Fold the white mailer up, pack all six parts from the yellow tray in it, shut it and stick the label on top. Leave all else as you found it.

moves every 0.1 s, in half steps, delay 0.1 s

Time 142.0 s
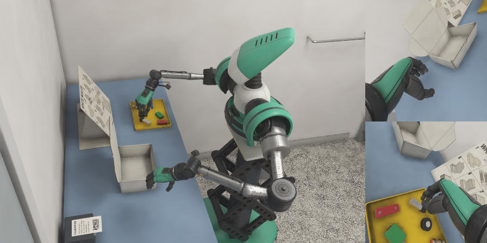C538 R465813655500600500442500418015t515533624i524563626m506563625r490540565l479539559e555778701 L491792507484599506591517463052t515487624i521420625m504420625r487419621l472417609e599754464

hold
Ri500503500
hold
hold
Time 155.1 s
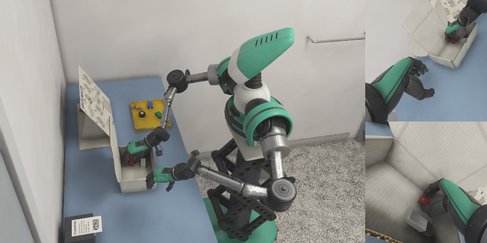C538 R453826573474597505405476482018t514531623i523564625m506564624r490543556l478542551e506759656 L491792507484599506591517463052t515487624i521420625m504420625r487419621l472417609e599754464

R500504500t502527489i499486496m500485494
R500504500t501510497i500495499m500495498
Rt500499500i500501500m499500500
Rt500498500i499501500m499501500
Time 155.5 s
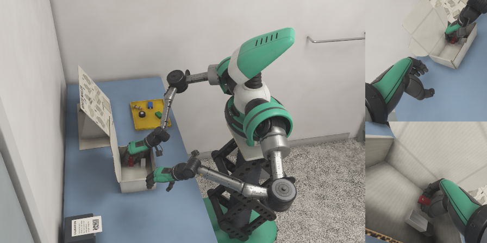C538 R453826573474597504405475482019t514531623i524565625m506565625r490543556l478542551e507759656 L491792507484599506591517463052t515487624i521420625m504420625r487419621l472417609e599754464

Rt500498500i499502499m500501499
Rt500497500m500501499
R501498501t501496500i500502499m500501499
R501468501i500502500
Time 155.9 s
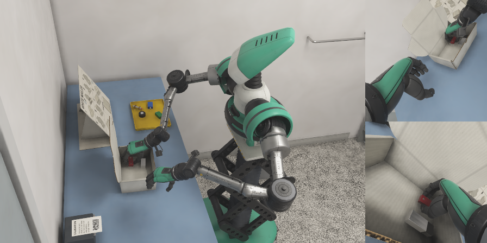C538 R453826573474597504405476482023t514530623i523568624m506568625r490543556l478542551e507760656 L491792507484599506591517463052t515487624i521420625m504420625r487419621l472417609e599754464

R501432501499500499500t501496501m500501500
R499398501493500487500t501497501i501503501m501502501r501497510l501497509e493450524 L500498500
R504390507487500476500t501500501i501501501m501500501r500498507l501498506e496446533
R540414531490494473500t500500501i501502500m501501500e507454555
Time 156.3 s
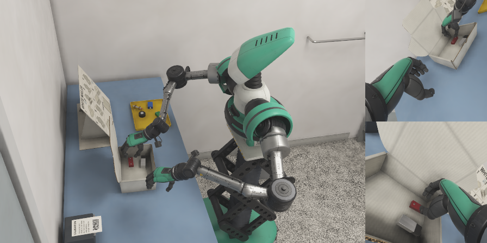C538 R453811573480598501403480483030t515525624i523571625m506569625r490541561l479540555e506754659 L491792507484599506591517463052t515487624i521420625m504420625r487419621l472417609e599754464

R582452559499488476500t500497500m500503500r500500502l500500502e523470582
R602472579503486477500t500490500i500507500m500509500r500500502l500499502e536476595
R602480587504486482500t500490500m500509500r500500502l500499502e548480599
R594492599503484489500m500506500r500500502e567484609
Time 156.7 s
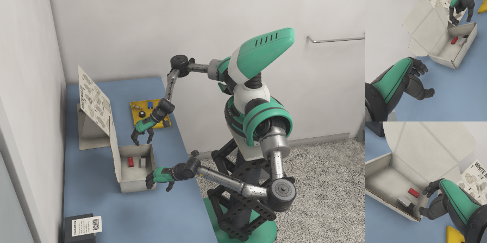C538 R470801586496600499403496476040t515520624i524575625m506575625r490541564l478539559e510747674 L491792507484599507591517463052t515487624i521420625m504420625r487419621l472417609e599754464

R585502610503484494500i500502500e588486616
R579508619501484496500e612486617
R572508620501482499500e633480610
R541516626501482499500
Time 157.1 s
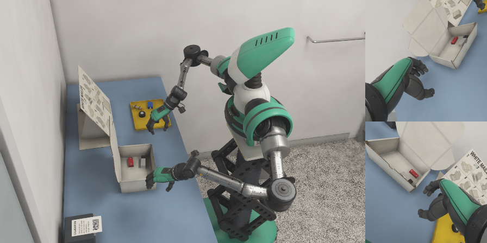C538 R487801608499600500406499465048t515515624i524578625m506578625r490540566l478539559e527744698 L491792507484598507591517463052t515487624i521420625m504420625r487419621l472417609e599754464

R510522632501484499500
R486524636500484497500
R479526637500484497500
R476524637500484500500e593480517
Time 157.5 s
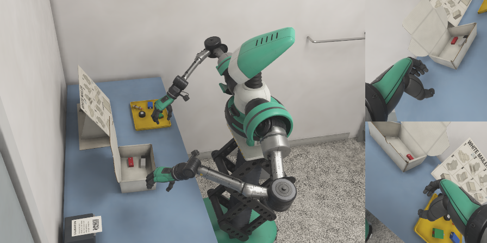C538 R488805636500600500412500453048t515515624i524578625m506578625r490540566l478539559e556738714 L491792507484598507591517463052t515487624i521420625m504420625r487419621l472417609e599754464

R478524639501484501500e574486508
R478522639501484501500e555490504
R479522629500484500500
R487516581
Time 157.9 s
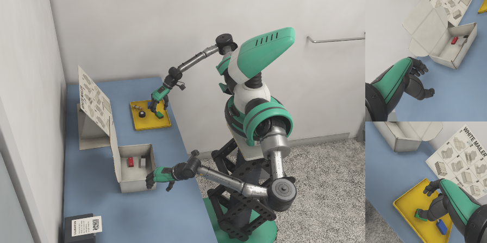C538 R483810664500600500417500444048t515515624i524578625m506578625r490540566l478539559e572735716 L491792507484598506591517463052t515487624i521420625m504420625r487419621l472417609e599754464

R496504530
hold
hold
R501500499
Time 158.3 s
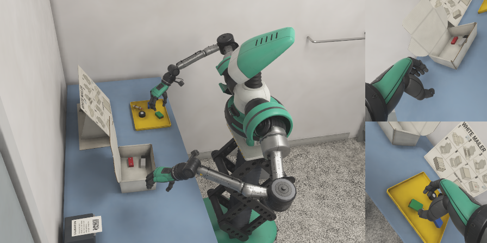C538 R482811671500600500419500442048t515515624i524578625m506578625r490540566l478539559e574734716 L491792507484599506591517463052t515487624i521420625m504420625r487419621l472417609e599754464

hold
R499522499
R494560497
R494578497
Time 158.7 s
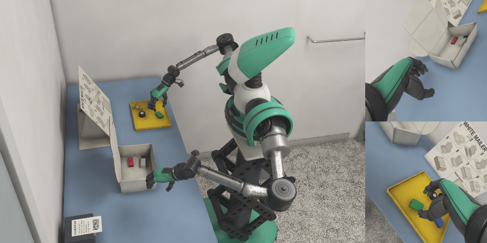C538 R482815671500600500419500442048t515515624i524578625m506578625r490540566l478539559e573734716 L491792507484599506591517463052t515487624i521420625m504420625r487419621l472417609e599754464

R496566499
R500540500t500501500i500499500m500499500
R503518500t500510499i499496500m500496499r500500499
Rt500503500i500498500m500498500r500499500
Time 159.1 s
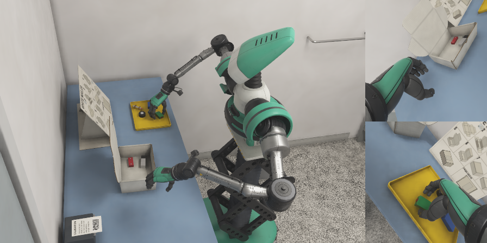C538 R481827671500600500419500441047t515515624i524578625m506578625r490540566l478539559e566736716 L491792507484599506591517463052t515487624i521420625m504420625r487419621l472417609e599754464

R500502500t500506500i500497500m500498500r500499500
Rt501516497i500492499m500492499r500500498l501501498
Rt502527493i499487497m499487496r500500497l501501497
Rt504538486i498481495m499481494r500500497
